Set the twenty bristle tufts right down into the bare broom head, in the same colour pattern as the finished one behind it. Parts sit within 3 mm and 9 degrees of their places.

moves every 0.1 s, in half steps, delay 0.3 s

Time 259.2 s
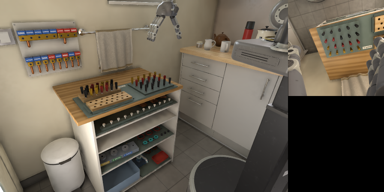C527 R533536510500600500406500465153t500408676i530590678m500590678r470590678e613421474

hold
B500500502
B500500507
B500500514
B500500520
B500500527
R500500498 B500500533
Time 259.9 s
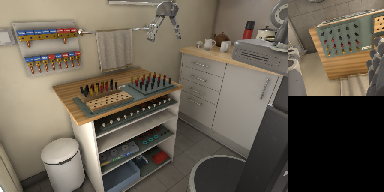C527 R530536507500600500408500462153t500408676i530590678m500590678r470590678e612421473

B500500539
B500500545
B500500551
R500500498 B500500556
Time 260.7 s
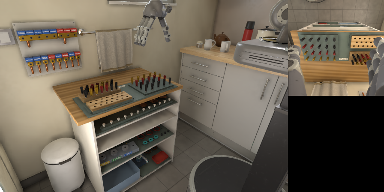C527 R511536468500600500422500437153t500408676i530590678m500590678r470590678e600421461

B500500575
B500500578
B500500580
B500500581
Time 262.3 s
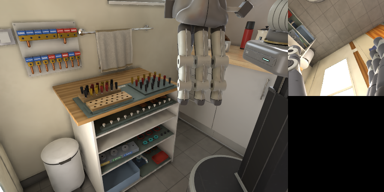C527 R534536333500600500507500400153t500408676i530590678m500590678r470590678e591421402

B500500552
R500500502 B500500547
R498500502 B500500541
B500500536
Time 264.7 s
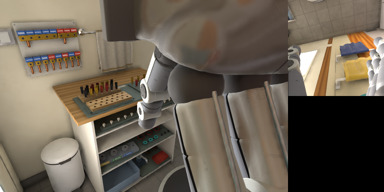C527 R506536279500600500537500407153t500408676i530590678m500590678r470590678e541421360

B510500500
B502500496
B499500487
B499500475
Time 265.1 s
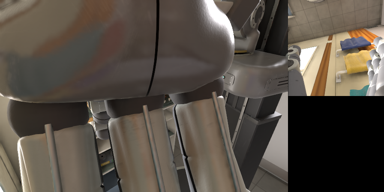C527 R496536275500600500537500407153t500408676i530590678m500590678r470590678e531421356

R496500502 B500500463
R496500502 B500500453
B500500445
R498500502 B500500439
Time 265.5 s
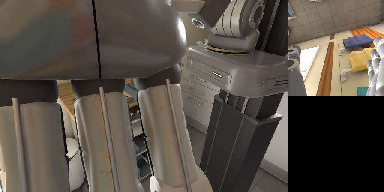C527 R486536284500600500528500404153t500408676i530590678m500590678r470590678e529421360

B500500433
B500500428
R500498502 B500500424
B500500423
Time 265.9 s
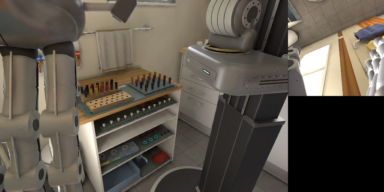C527 R466536305500600500509500400153t500408676i530590678m500590678r470590678e523421371

B500500424
B500500427
B500500431
B500500436
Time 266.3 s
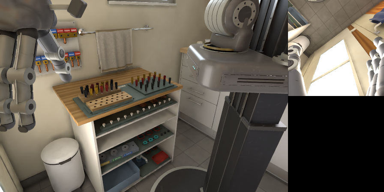C527 R448536335500600500485500401153t500408676i530590678m500590678r470590678e519421385

B500500443
B500500452
R502500498 B500500461
B500500471
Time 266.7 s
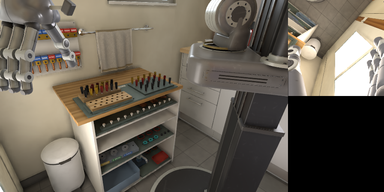C527 R439536362500600500466500406153t500408676i530590678m500590678r470590678e518421398

R500500498 B500500482
R500500496
hold
hold
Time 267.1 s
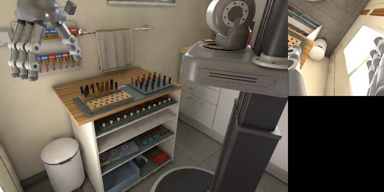C527 R437536373500600500459500409153t500408676i530590678m500590678r470590678e519421404

hold
hold
Ri500502499r500502499
Ri500511495r500511495
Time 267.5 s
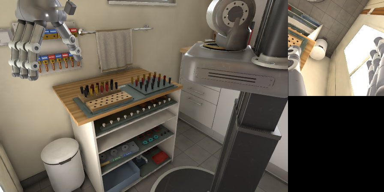C527 R437536372500600500459500409153t500408676i530590678m500590678r470590678e519421404

Ri500517491r500517491
Ri500523487r500523487
Ri500521487r500521487
Ri500518487r500518487
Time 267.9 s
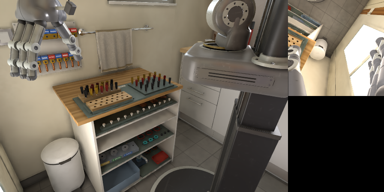C527 R437536372500600500459500409153t500408676i530603672m500590678r470603672e519421404

hold
hold
hold
R506504515500510500500t500508500m500492500
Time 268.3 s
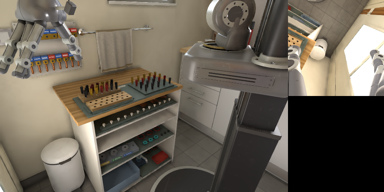C527 R437536372500600500459500409153t500407676i530624658m500590678r470624658e519421404

R514508531500520500500t500512500m500488500
R519510544500532500500t500511500m500489500
R520510550500540500500t500509499m500490499
R522512550498548500500t500507499m500489499
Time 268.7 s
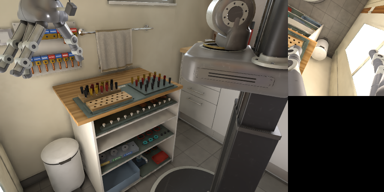C527 R438537376500600500453500412144t500415677i530625657m500582679r470625657e520421405

R520512552500554500500t500507500m500489500
R522512552500554500500t500507500m500488500
R522512550500554500500t500507500m500488500
R522512552500554500500t500508500m500488500
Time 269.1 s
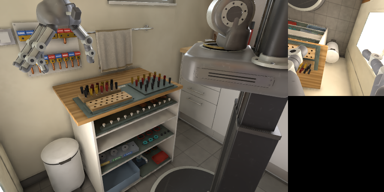C527 R443540387500600500424500435121t500425676i530625657m500568678r470625657e525418406

R522512552500554500500t500508499m500488500
R520512552500554500500t500509499m500488500
R520512550500554500500t500509500m500488500
R520512550500554500500t500509500m500488500
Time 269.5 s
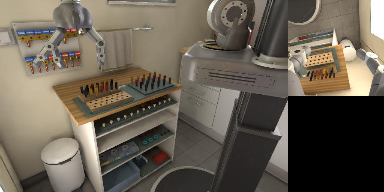C527 R448542398499600500404499472098t500433676i530625657m500554678r470625657e529416407

R522512550502554500500t500510500m500495500
R522512550502554500500t500510500m500495500
R520512550500552502500t500510500m500496500
R520514552500552502500t500512500
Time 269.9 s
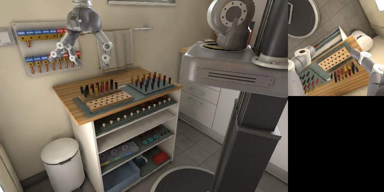C527 R453545410499600500401499515074t500443676i530625657m500541678r470625657e531415408

R522514552500554500500t500512500
R522512550502554500500t500503500i500499500m500494499r500499500
R520512550502554500500t500510498i500497503m500480495r500497503
R520512550500554500500t500502500i500500499m500498500r500500499
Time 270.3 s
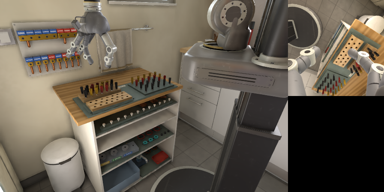C527 R457548421498600500416498554058t500456676i530625657m500537678r470625657e533415409

R522512552500554500500t500503500m500507501
R522512550502554500500i500502498r500502498
R520512550502554500500
R520512550502554500500
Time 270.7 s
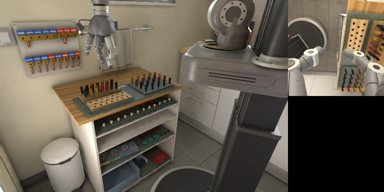C527 R463551434499600501451498587049t500461676i530623657m500533677r470623657e533415411

R520514550502554500500
R520514550500554500500
R520512550500554500500
R520512552502554500500
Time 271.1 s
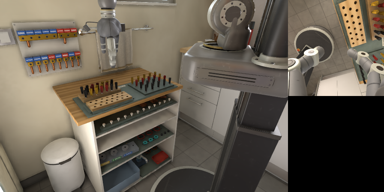C527 R467554444500600503486497599052t500461676i530625656m500536678r470625656e531416412

R522512552502554500500
R522512550502552500500
R520512550502552500500
R520512550502554500500
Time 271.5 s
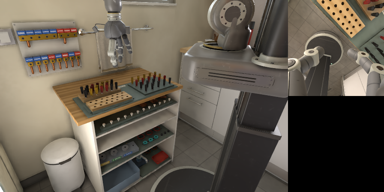C527 R472557456501600502534497594052t500461676i530625656m500537678r470625656e529417415

R520512550502554500500
R522512550500554500500
R520512552500554500500
R520512552502554500500
